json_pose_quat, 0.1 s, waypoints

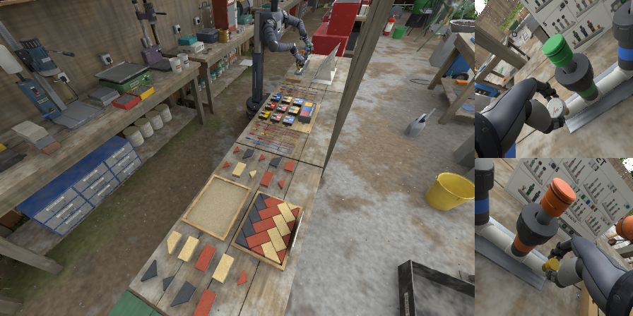R 438 -190 77, -1 0 -100, 100 7 -1, 19, tips 15 31 124, 24 65 125, 6 66 125, -10 43 56, -22 41 51. L 438 190 94, 0 1 -100, -100 7 1, 38, tips 17 -20 124, 24 -73 125, 6 -73 125, -10 -42 56, -22 -42 51. Base. Camera 874 -2417 959, -35 60 -72, 89 45 -5
{"right": {"position": [0.438, -0.190, 0.077], "rotation": [0.004, -0.681, -0.732, 0.000], "gripper": 0.019, "thumb": [0.015, 0.031, 0.124], "index": [0.024, 0.065, 0.125], "middle": [0.006, 0.066, 0.125], "ring": [-0.010, 0.043, 0.056], "little": [-0.022, 0.041, 0.051]}, "left": {"position": [0.438, 0.190, 0.094], "rotation": [0.001, -0.681, 0.732, 0.005], "gripper": 0.038, "thumb": [0.017, -0.020, 0.124], "index": [0.024, -0.073, 0.125], "middle": [0.006, -0.073, 0.125], "ring": [-0.010, -0.042, 0.056], "little": [-0.022, -0.042, 0.051]}, "base": [0.000, 0.000, 0.000]}

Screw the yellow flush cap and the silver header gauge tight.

{"right": {"position": [0.438, -0.191, 0.077], "rotation": [-0.001, -0.861, -0.509, 0.003], "gripper": 0.005, "thumb": [0.017, 0.048, 0.118], "index": [0.023, 0.056, 0.123], "middle": [0.006, 0.057, 0.122], "ring": [-0.011, 0.043, 0.056], "little": [-0.021, 0.041, 0.051]}, "left": {"position": [0.437, 0.191, 0.094], "rotation": [0.000, -0.443, 0.896, 0.001], "gripper": 0.023, "thumb": [0.014, -0.038, 0.120], "index": [0.023, -0.064, 0.124], "middle": [0.006, -0.065, 0.123], "ring": [-0.010, -0.043, 0.055], "little": [-0.021, -0.041, 0.052]}}
